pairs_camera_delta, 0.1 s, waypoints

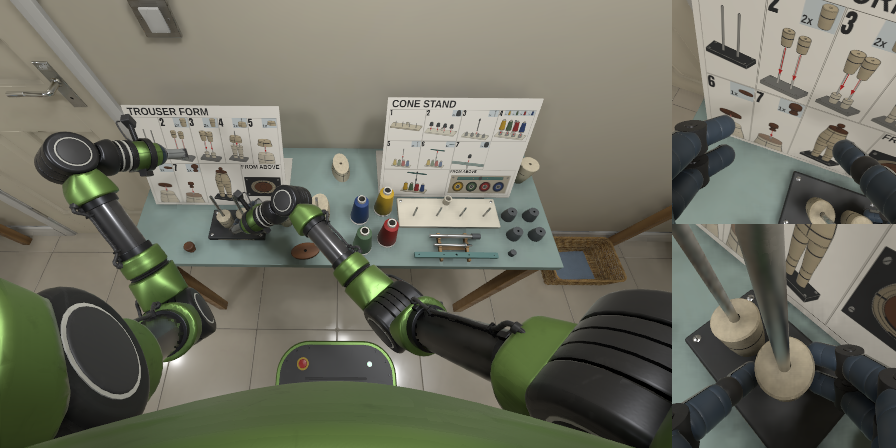R -264 -22 872, -52 -8 85, 65 -68 33, 30, tips 0 -24 145, 12 24 146, -12 23 146. L -419 -158 741, -14 -15 98, 97 -21 10, 69, tips 0 44 145, 12 -43 147, -12 -42 146. Base. Camera 1595, 0 -46 -89

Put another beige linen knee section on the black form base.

R: position x=+0 y=+6 z=+12 rotation rx=+0.1 ry=-0.3 rz=+0.7 grip=-14 thumb thumb_x=+0 thumb_y=+3 thumb_z=-1 index index_x=+0 index_y=-2 index_z=-1 middle middle_x=+0 middle_y=-2 middle_z=-1 | L: position x=+0 y=+0 z=+0 grip=+1 thumb thumb_x=+0 thumb_y=+0 thumb_z=+0 index index_x=+0 index_y=-1 index_z=+0 middle middle_x=+0 middle_y=-1 middle_z=+0 | base forward=+0 left=+0 turn_left=+0.0
